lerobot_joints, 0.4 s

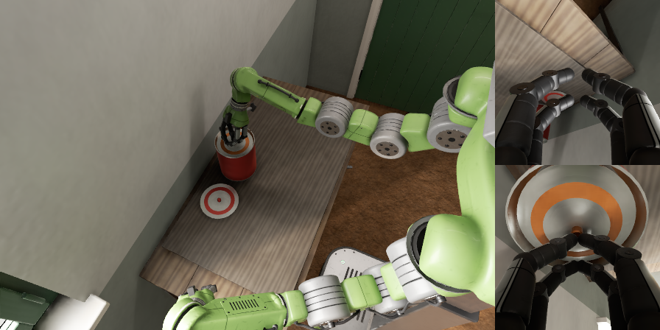R joints 0 47 33 26 61 -120 -116, 711 -106 203, 12 34 -93, -95 32 0, 0, tips 19 -7 146, 18 9 147, -18 5 145, -18 -5 145. L joints 38 7 83 27 142 150 -48, 521 421 244, 25 -28 -93, 75 67 0, 8, tips 18 12 146, 18 -12 147, -18 -11 146, -18 11 146. Torso joints 765. Base. Camera 282 491 1167, 29 -46 -84, -90 -44 -6
{"right_j1.pos": -0.4, "right_j2.pos": 46.9, "right_j3.pos": 33.1, "right_j4.pos": 25.5, "right_j5.pos": 61.2, "right_j6.pos": -120.3, "right_j7.pos": -115.7, "right_grip.pos": 0, "right_thumb_x.pos": 18.7, "right_thumb_y.pos": -6.8, "right_thumb_z.pos": 145.8, "right_index_x.pos": 18.4, "right_index_y.pos": 8.6, "right_index_z.pos": 146.8, "right_middle_x.pos": -18.4, "right_middle_y.pos": 5.0, "right_middle_z.pos": 145.1, "right_ring_x.pos": -18.4, "right_ring_y.pos": -4.6, "right_ring_z.pos": 144.7, "left_j1.pos": 37.8, "left_j2.pos": 7.1, "left_j3.pos": 83.3, "left_j4.pos": 26.8, "left_j5.pos": 141.9, "left_j6.pos": 150.3, "left_j7.pos": -47.6, "left_grip.pos": 6, "left_thumb_x.pos": 18.4, "left_thumb_y.pos": 12.1, "left_thumb_z.pos": 146.4, "left_index_x.pos": 18.4, "left_index_y.pos": -11.8, "left_index_z.pos": 146.8, "left_middle_x.pos": -18.4, "left_middle_y.pos": -11.5, "left_middle_z.pos": 146.3, "left_ring_x.pos": -18.4, "left_ring_y.pos": 11.2, "left_ring_z.pos": 146.1, "t1.pos": 765.1, "forward.pos": 0.0, "left.pos": 0.0, "turn_left.pos": 0.0}

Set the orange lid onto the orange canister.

{"right_j1.pos": -0.3, "right_j2.pos": 46.3, "right_j3.pos": 33.8, "right_j4.pos": 25.7, "right_j5.pos": 61.8, "right_j6.pos": -120.6, "right_j7.pos": -115.5, "right_grip.pos": 0, "right_thumb_x.pos": 18.7, "right_thumb_y.pos": 12.3, "right_thumb_z.pos": 135.8, "right_index_x.pos": 18.4, "right_index_y.pos": -20.3, "right_index_z.pos": 129.4, "right_middle_x.pos": -18.4, "right_middle_y.pos": -19.0, "right_middle_z.pos": 130.6, "right_ring_x.pos": -18.4, "right_ring_y.pos": 18.4, "right_ring_z.pos": 130.7, "left_j1.pos": 37.9, "left_j2.pos": 6.7, "left_j3.pos": 83.7, "left_j4.pos": 26.9, "left_j5.pos": 141.9, "left_j6.pos": 150.5, "left_j7.pos": -47.8, "left_grip.pos": 7, "left_thumb_x.pos": 18.4, "left_thumb_y.pos": 11.8, "left_thumb_z.pos": 146.5, "left_index_x.pos": 18.4, "left_index_y.pos": -12.3, "left_index_z.pos": 146.5, "left_middle_x.pos": -18.4, "left_middle_y.pos": -11.8, "left_middle_z.pos": 146.4, "left_ring_x.pos": -18.4, "left_ring_y.pos": 11.5, "left_ring_z.pos": 146.2, "t1.pos": 765.5, "forward.pos": 0.0, "left.pos": 0.2, "turn_left.pos": 0.0}
